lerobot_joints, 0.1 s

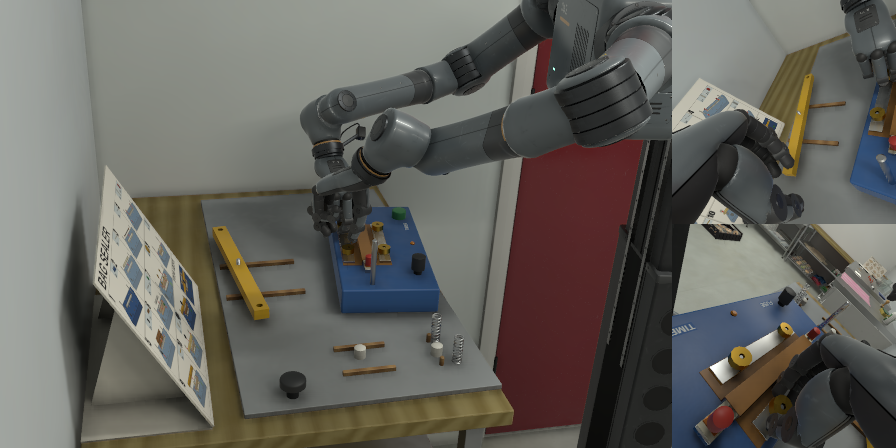R joints 29 37 -40 89 83 -78 -76, 499 -125 85, 1 0 -100, -34 94 -1, 16, tips 17 29 123, 25 62 124, 6 62 124, -13 40 66. L joints 62 78 -90 125 40 -33 51, 520 153 208, 0 0 -100, -82 57 0, 28, tips 17 -24 124, 26 -69 124, 6 -69 124, -13 -40 67. Torso joints 851. Base. Camera 591 1430 840, -4 -90 -44, -100 3 3
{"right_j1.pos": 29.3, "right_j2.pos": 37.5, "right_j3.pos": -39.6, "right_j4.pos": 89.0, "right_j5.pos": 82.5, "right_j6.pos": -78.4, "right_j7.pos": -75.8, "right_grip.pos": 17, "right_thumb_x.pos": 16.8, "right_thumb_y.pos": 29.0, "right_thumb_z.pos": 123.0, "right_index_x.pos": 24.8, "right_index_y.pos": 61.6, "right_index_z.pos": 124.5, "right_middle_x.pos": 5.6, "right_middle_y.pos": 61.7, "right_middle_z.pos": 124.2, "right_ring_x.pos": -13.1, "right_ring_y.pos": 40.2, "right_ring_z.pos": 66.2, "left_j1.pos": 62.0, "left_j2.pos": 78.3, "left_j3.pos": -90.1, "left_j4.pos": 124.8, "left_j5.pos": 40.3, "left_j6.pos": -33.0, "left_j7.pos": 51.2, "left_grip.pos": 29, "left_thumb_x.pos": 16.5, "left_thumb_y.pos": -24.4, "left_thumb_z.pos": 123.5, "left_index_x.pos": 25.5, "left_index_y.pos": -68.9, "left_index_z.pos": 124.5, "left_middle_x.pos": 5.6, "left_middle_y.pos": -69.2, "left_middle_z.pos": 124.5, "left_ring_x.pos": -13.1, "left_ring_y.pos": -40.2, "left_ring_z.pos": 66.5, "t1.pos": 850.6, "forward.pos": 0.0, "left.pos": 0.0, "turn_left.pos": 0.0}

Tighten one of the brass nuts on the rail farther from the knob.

{"right_j1.pos": 26.8, "right_j2.pos": 38.3, "right_j3.pos": -38.2, "right_j4.pos": 91.7, "right_j5.pos": 80.6, "right_j6.pos": -74.9, "right_j7.pos": -69.6, "right_grip.pos": 0, "right_thumb_x.pos": 22.1, "right_thumb_y.pos": 69.3, "right_thumb_z.pos": 103.1, "right_index_x.pos": 22.9, "right_index_y.pos": 39.9, "right_index_z.pos": 115.5, "right_middle_x.pos": 5.6, "right_middle_y.pos": 42.2, "right_middle_z.pos": 114.4, "right_ring_x.pos": -13.1, "right_ring_y.pos": 40.2, "right_ring_z.pos": 63.6, "left_j1.pos": 62.0, "left_j2.pos": 78.3, "left_j3.pos": -90.1, "left_j4.pos": 124.8, "left_j5.pos": 40.3, "left_j6.pos": -32.9, "left_j7.pos": 51.2, "left_grip.pos": 29, "left_thumb_x.pos": 16.4, "left_thumb_y.pos": -23.8, "left_thumb_z.pos": 123.5, "left_index_x.pos": 25.2, "left_index_y.pos": -69.4, "left_index_z.pos": 124.5, "left_middle_x.pos": 5.6, "left_middle_y.pos": -69.4, "left_middle_z.pos": 124.5, "left_ring_x.pos": -13.2, "left_ring_y.pos": -40.5, "left_ring_z.pos": 66.1, "t1.pos": 850.6, "forward.pos": 0.0, "left.pos": 0.0, "turn_left.pos": 0.0}
